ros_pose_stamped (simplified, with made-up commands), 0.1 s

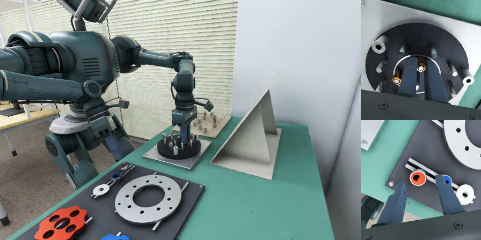R 355 -202 61, 43 -1 -90, 63 -71 31, 42. L 491 -2 45, 0 0 -100, 0 -100 0, 12. Base. Camera 780 -574 363, -44 82 -35, 89 46 -3
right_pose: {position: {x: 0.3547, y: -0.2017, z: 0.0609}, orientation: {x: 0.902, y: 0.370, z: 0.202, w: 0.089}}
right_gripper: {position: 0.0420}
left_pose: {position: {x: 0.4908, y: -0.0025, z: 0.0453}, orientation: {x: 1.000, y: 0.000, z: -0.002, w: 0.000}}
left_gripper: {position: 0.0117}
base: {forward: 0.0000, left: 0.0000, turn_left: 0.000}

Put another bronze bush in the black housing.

left_pose: {position: {x: 0.4909, y: -0.0025, z: 0.0450}, orientation: {x: 1.000, y: 0.000, z: -0.002, w: 0.001}}
left_gripper: {position: 0.0267}
base: {forward: 0.0000, left: -0.0001, turn_left: 0.000}
